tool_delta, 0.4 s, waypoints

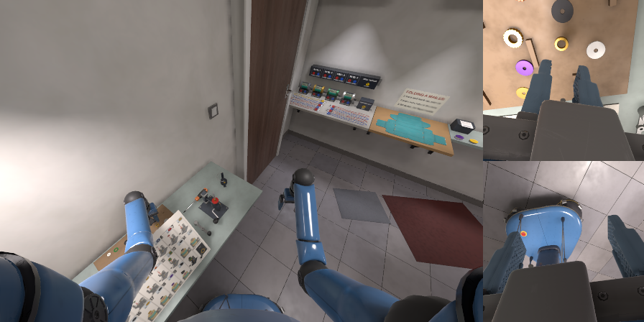R 231 728 395, -1 100 0, 100 1 -2, 94. L -483 877 394, 0 100 1, 83 0 56, 28. Base. Camera 962, 0 72 69, 100 1 0

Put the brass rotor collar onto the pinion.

R504494501499500500500 L505498505500499500500 B501502501
